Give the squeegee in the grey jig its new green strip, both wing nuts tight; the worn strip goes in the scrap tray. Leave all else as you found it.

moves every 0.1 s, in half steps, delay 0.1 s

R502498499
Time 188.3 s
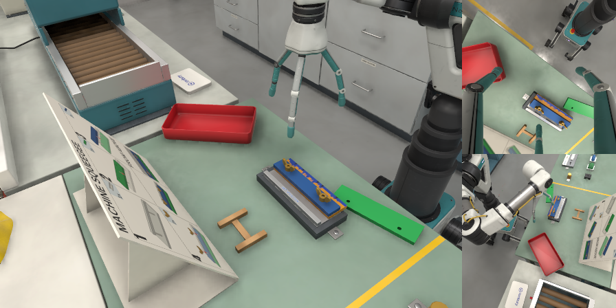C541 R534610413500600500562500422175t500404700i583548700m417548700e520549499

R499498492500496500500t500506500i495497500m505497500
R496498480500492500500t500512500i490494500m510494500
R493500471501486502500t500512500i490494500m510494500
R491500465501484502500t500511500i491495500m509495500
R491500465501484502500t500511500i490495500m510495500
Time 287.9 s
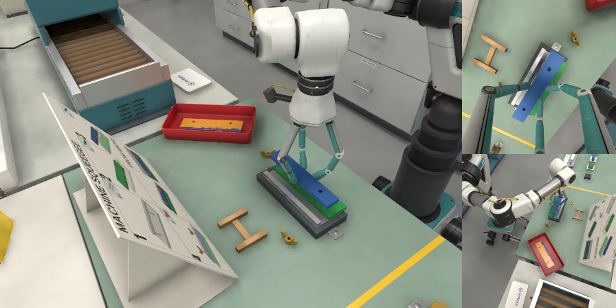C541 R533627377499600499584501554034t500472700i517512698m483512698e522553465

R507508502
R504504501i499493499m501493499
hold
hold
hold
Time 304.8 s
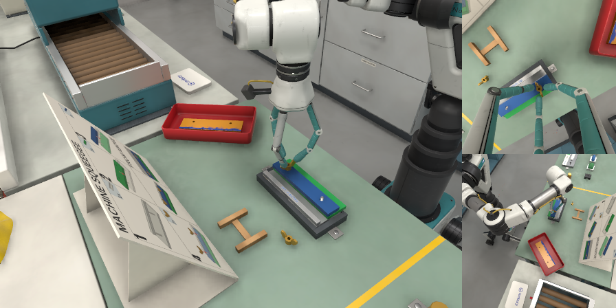C541 R524625388500600500544500590024t500481700i516509700m484509699e519556477

R502500499500364500500
R502498499500364500500e498510501
R503496501500362500500
R503496501500362500500
R503498501500362500500
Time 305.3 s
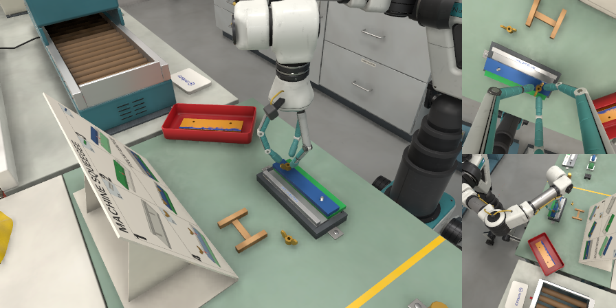C541 R524625388500600500446500584024t500481700i516509700m484509699e519558476

R504498499500364500500
R504498499500364500500e499508503
R504498501500364500500
R503498501500362500500
R503498501500364500500
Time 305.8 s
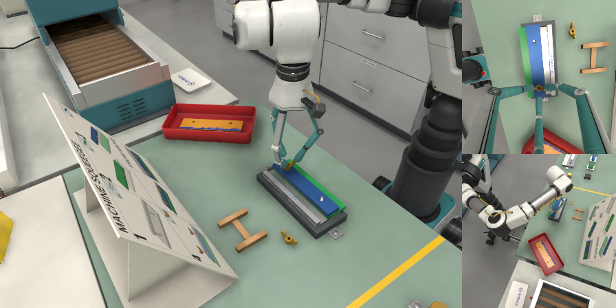C541 R524625388500600500400500496024t500481700i516509700m484509699e518560476

R502498499500376500500
R502500499500396500500e499502504
R502514499500432500500
R504526499500470500500
R506528498500512500500
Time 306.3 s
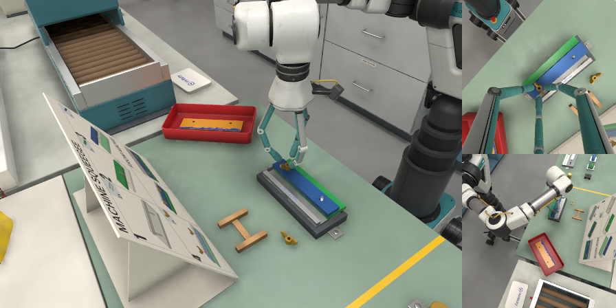C541 R524627388500600500440500420024t500481700i516509700m484509699e518562476

R504514494500546500500
R504502494500584500500
R503498497500612500500
R504498499500630500500t500501499
R504496499500636500500
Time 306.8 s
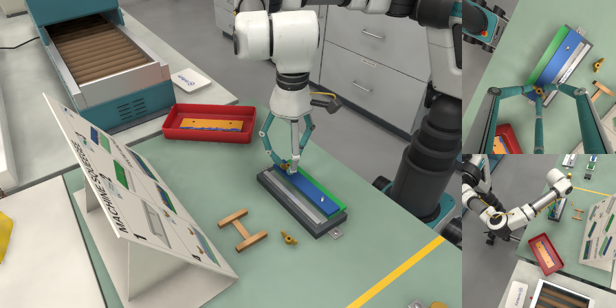C541 R524630388501600500408501460025t500480700i516509700m484509699e518563476

R504496499501638502500
R504496499501638502500e501492502
R504498499501638502500t500502500
R502498499500638500500
R502498499500638500500
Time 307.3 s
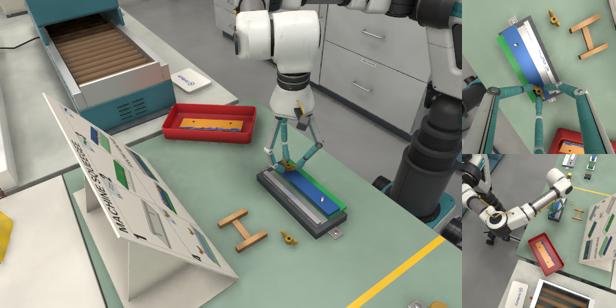C541 R525630388500600500419500558024t500481700i516509700m484509699e518561476

R499498498498638501500e501492502
R502498499498638501500
R502498499500638500500t500501499
R503498501500638500500
R500498500500638500500
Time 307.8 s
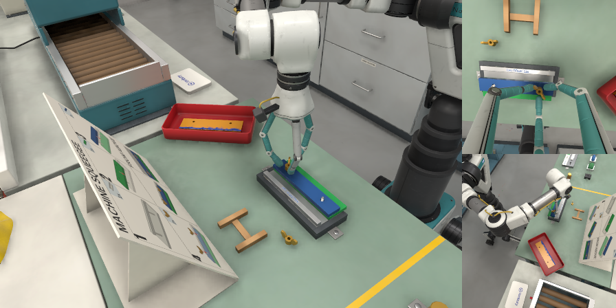C541 R525630387500600500499500600024t500482700i516509700m484509699e518560476

R503496501501638502500e501490504
R503496501500638500500
R503498501500638500500
R502498499500638500500
R503498501500638500500e502490499
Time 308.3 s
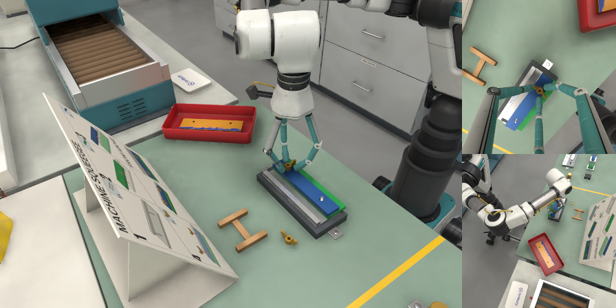C541 R524630387500600499591500542024t500482699i516509700m484509699e519558477

R503496501500638500500t500500501
R504496501500638500500
R504498501500638500500
R504498501500638500500
R504498501500634500500e502490499
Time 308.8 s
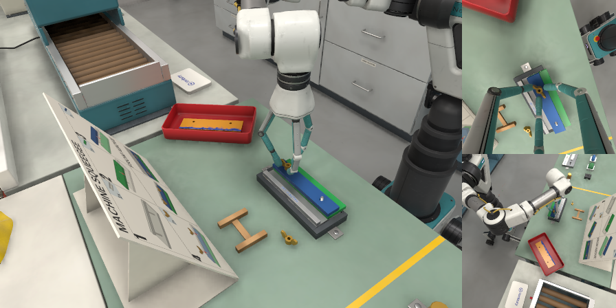C541 R524630387499600500582500443025t500481700i516509700m484509699e519555477

R504498501500624500500t500502499
R504498499499606498500
R504498499499570498500
hold
R504496499500510500500
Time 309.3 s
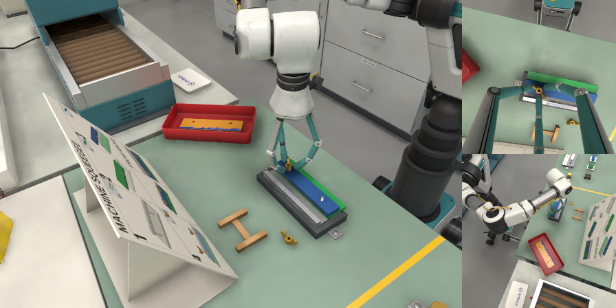C541 R524630388500600500518500402025t500481700i516509700m484509699e519554476

hold
hold
R504480499500476500500
R504466499500450500500t500503499
R504468499500414500500
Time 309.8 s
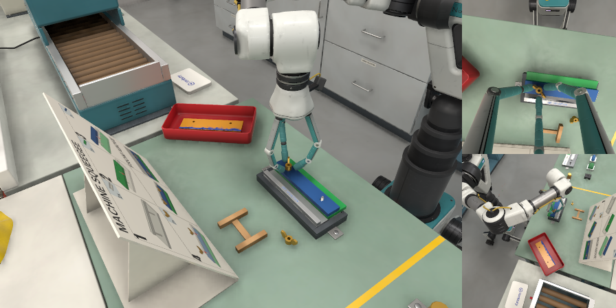C541 R524628387500600500523500403024t500482699i516509700m484509699e520553476

R504482501500388500500t500501500e499502504
R503496501500370500500t500499501
R503496501501364502500t500498501
R504498501501364502500
R504498499501364502500
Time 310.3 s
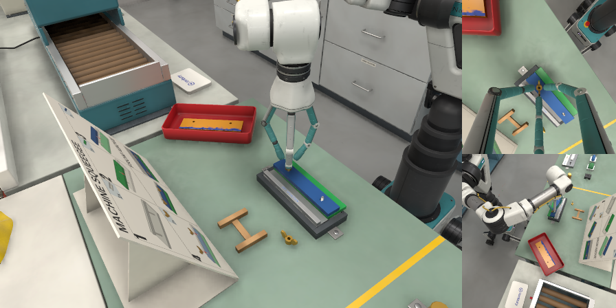C541 R525625388500600500590500456024t500482700i516509700m484509699e519554476

R504498499500362500500
R502498499500362500500e498508501
R503498501500362500500
R504498501500362500500
R504496499500362500500
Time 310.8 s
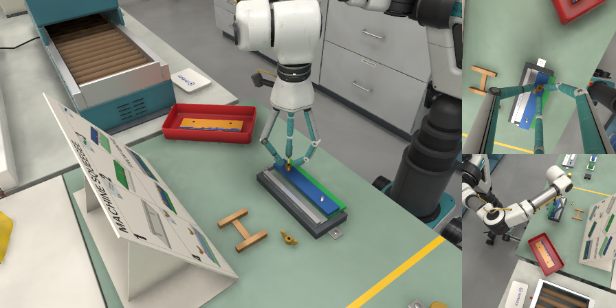C541 R525626387500600500584500555024t500482700i516509700m484509699e519556476

R504498499500362500500
R504498499500364500500
R504498501500362500500
R504498501500362500500e499508503
R504498501500362500500
